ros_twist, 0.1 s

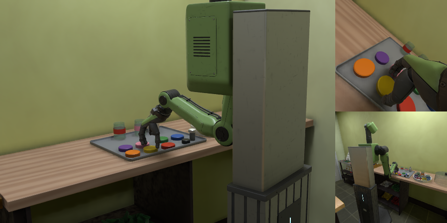R 519 -170 37, 0 0 -100, 100 -5 0, 64, tips 15 7 124, 24 86 126, 6 86 125, -10 40 66. Base. Camera -599 920 496, 67 -72 -21, -74 -68 -3

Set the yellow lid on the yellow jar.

twist: {linear: {x: 0.001, y: -0.002, z: -0.043}, angular: {x: 0.00, y: 0.00, z: 0.00}}
gripper: {position: 0.064}
thumb: {thumb_x: 0.000, thumb_y: 0.000, thumb_z: 0.000}
index: {index_x: 0.000, index_y: 0.000, index_z: 0.000}
middle: {middle_x: 0.000, middle_y: 0.000, middle_z: 0.000}
ring: {ring_x: 0.000, ring_y: 0.000, ring_z: 0.000}
cmd_vel: {linear: {x: 0.000, y: 0.000}, angular: {z: 0.00}}
